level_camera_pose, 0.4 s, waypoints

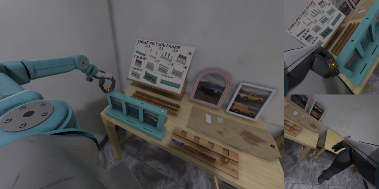R 469 325 -133, 0 100 0, 77 0 64, 96, tips 15 -12 123, 21 106 124, 4 106 125. L -203 415 557, -1 100 0, -73 -1 -68, 33, tips 15 -23 124, 22 -71 126, 4 -70 125. Base. Head 51 39. Camera 608, 0 63 77, 100 0 0
R617581217500600500577500564096t500500500i500500500m500500500 L449604389499600500427499432033t500500500i500500500m500500500 B500500500 E500500

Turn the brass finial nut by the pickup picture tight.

L450604389500600499478499402033t500499500i500499500
